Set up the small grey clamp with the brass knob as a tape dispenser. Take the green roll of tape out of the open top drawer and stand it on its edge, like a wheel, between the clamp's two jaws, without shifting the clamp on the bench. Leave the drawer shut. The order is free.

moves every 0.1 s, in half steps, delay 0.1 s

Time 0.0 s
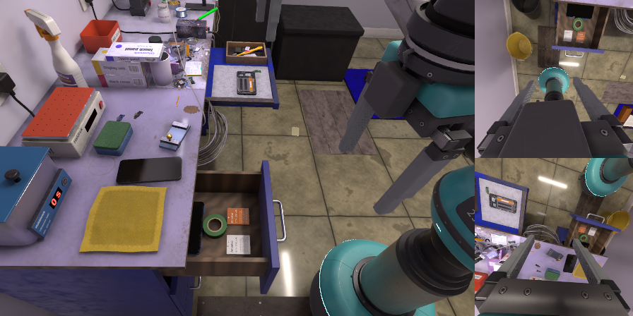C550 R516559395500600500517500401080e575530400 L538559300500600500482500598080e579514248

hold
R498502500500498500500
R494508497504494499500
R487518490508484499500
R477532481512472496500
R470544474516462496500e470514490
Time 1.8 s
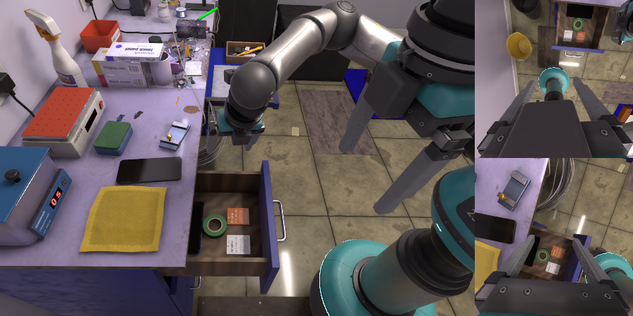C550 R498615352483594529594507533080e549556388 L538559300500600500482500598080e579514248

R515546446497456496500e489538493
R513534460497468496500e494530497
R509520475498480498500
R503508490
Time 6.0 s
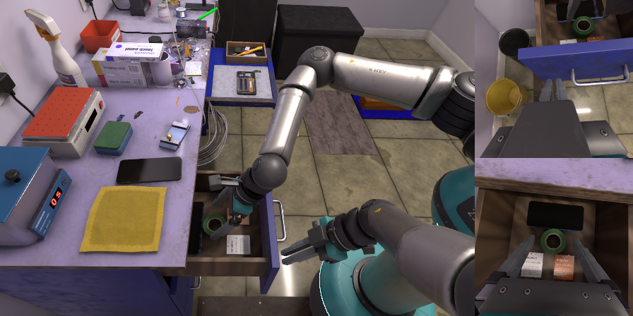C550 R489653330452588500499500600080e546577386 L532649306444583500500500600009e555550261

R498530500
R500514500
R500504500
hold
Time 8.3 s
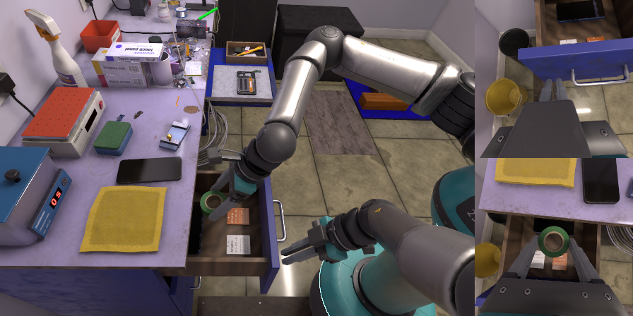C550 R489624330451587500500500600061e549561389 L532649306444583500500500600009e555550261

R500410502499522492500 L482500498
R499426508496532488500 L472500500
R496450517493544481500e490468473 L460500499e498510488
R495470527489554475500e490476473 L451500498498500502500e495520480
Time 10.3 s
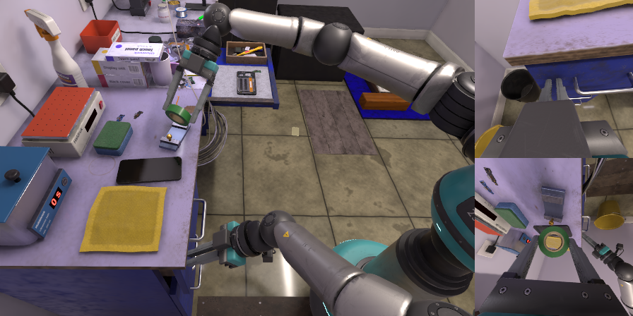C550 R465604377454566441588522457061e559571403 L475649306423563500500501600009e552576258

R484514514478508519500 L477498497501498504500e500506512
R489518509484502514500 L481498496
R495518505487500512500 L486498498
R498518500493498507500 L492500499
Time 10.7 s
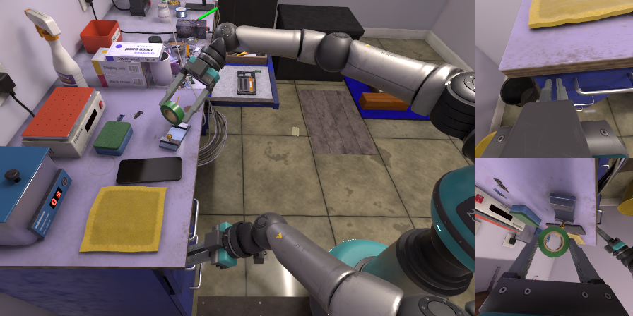C550 R462607380443550434582525449061e561577404 L470649306421562499499500600009e552577259

R502512500
R502506498 L500500502
L500500502
hold
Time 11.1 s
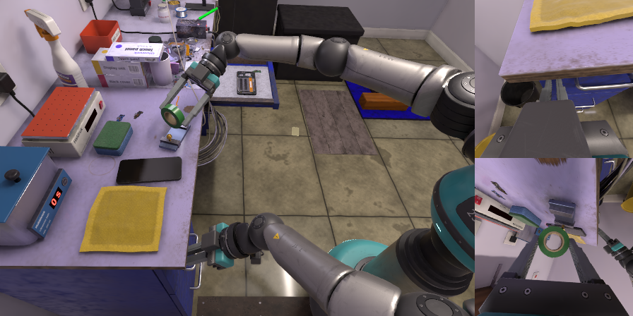C550 R462609380443547433582526449061e561578404 L470649306421562499499500600009e552578260

R500500500498500500500
hold
hold
R500506498
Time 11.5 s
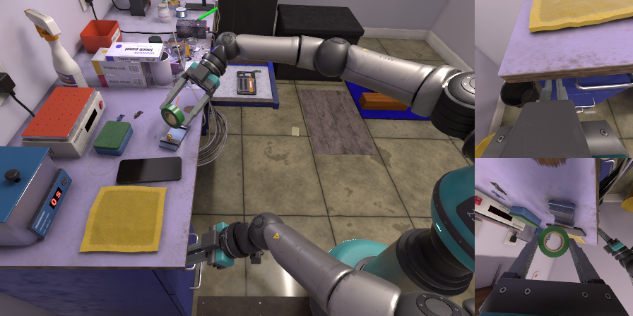C550 R462609380443547432582526448061e561578404 L470649306421562499499500600009e552578260

R500512498
R499520496502500500500
R499524496
R499522496
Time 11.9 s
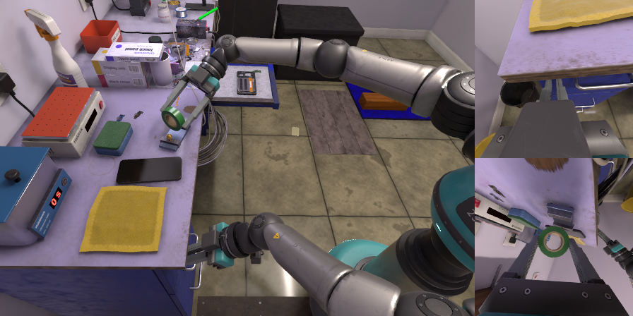C550 R462612379443547433582526449061e561579404 L470649306421562499499500600009e552578260

R500520498
R500516500
R500510500
R500506500
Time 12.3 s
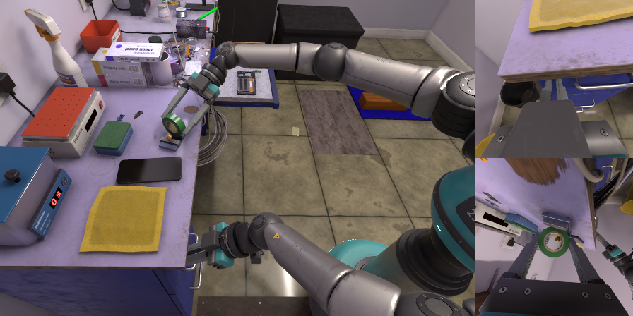C550 R461616379443547433582526449061e561581403 L470649306421562499499500600009e552578260

hold
hold
R500500500500500500500
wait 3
R500500500500500500510 L508500499
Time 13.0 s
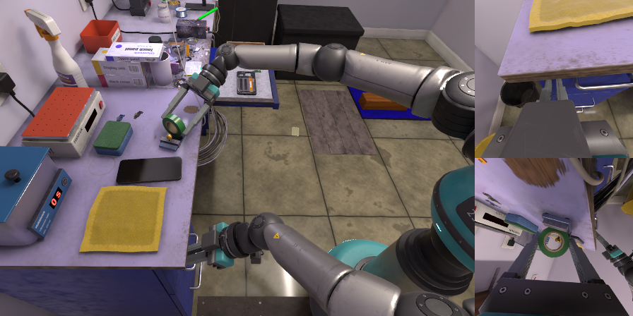C550 R461616379443547433582526449061e561581403 L470649306421562499499500600009e552578260

R500500500500500500504 L518500500
L532496500
R500500500500500500514 L543492502
L547486502
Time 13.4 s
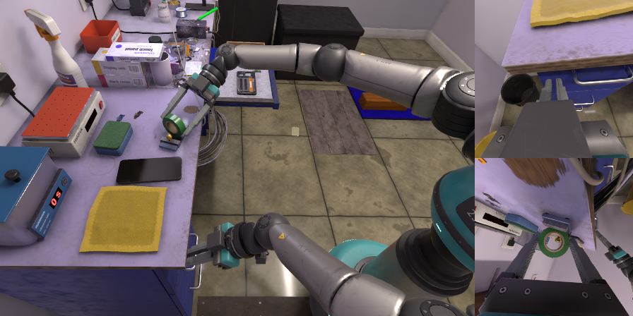C550 R461616379443547433582526449065e561581403 L474649306421562499499500600009e552577257

L546484500e500478482
L536486499e500482486
L524490501e501484492
L512496500
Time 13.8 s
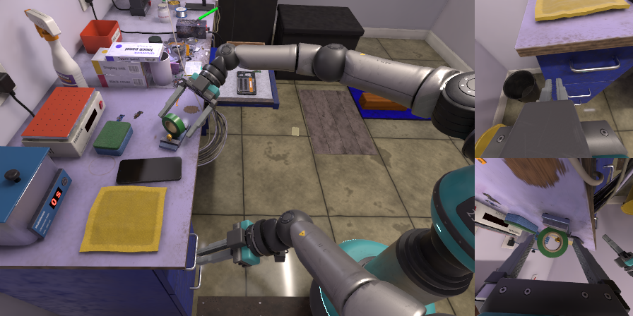C550 R462616379443547433582526449080e561581403 L484646306421562499500500600009e552572253

L504500499
hold
hold
R504498503
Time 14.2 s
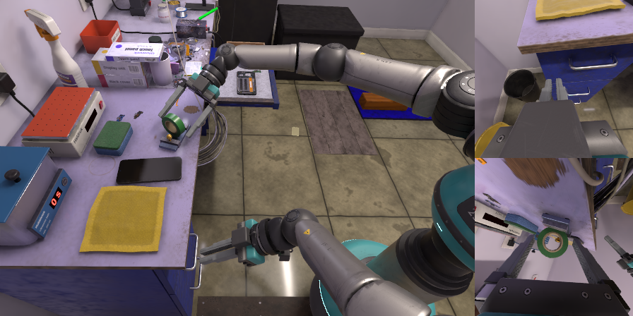C550 R461616379443547433582526449080e561581403 L485645306421562499499501600009e552572253

R509496509
R517482520
R521466525
R524456529
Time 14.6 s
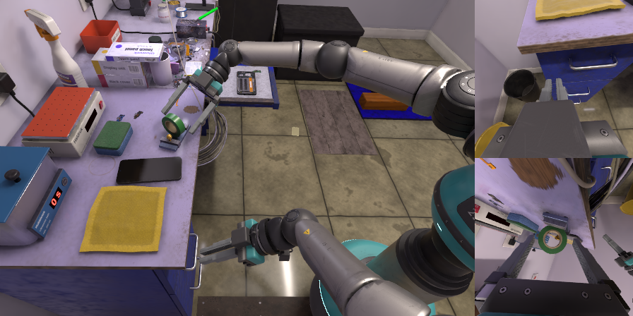C550 R464613382443547433582526449080e563580405 L485646306421562499499500600009e552572253

R524454529
R524456527
R519460522
R512472515
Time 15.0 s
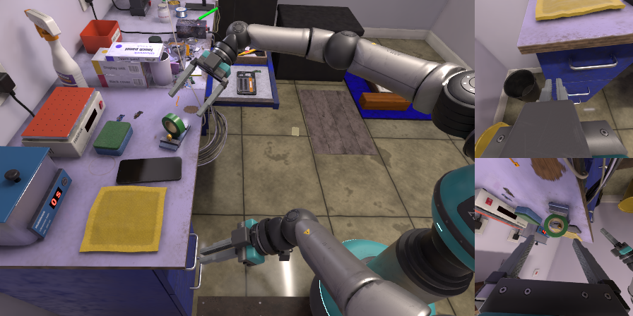C550 R470603388442547433582526448080e569575410 L485645306421562499499500600009e552572253

R505484505
hold
hold
hold
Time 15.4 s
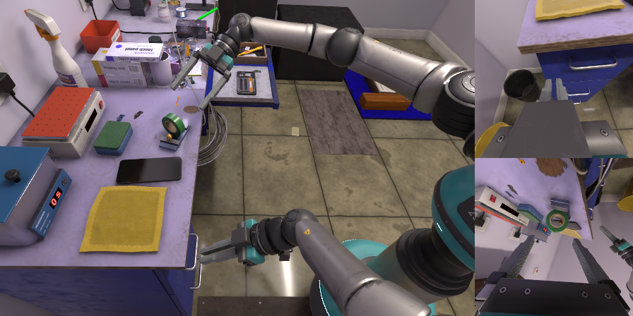C550 R470601389443547433582526448080e569575410 L485645306421562499499500600009e552572253

hold
R500500500
hold
hold
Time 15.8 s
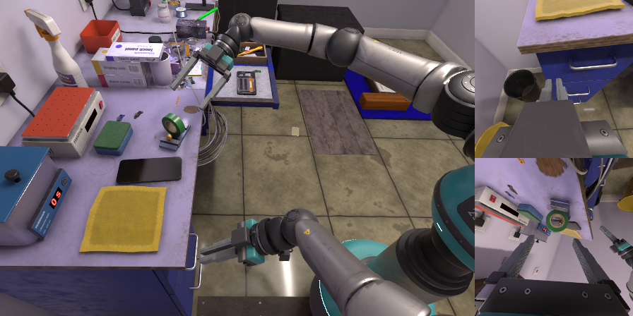C550 R470601389443547433582526449080e569575410 L485645306421562499499500600009e552572253

hold
hold
hold
hold
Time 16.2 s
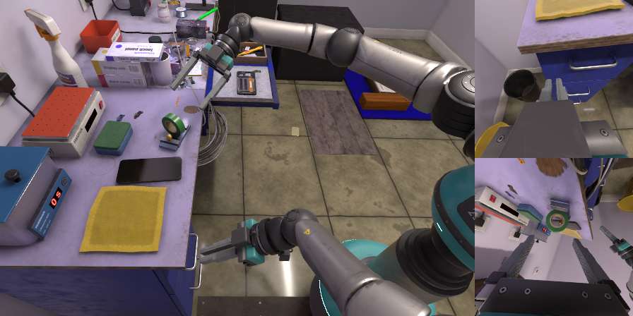C550 R470601389443547433582526449080e569575410 L485645306421562499499501600009e552572253

done
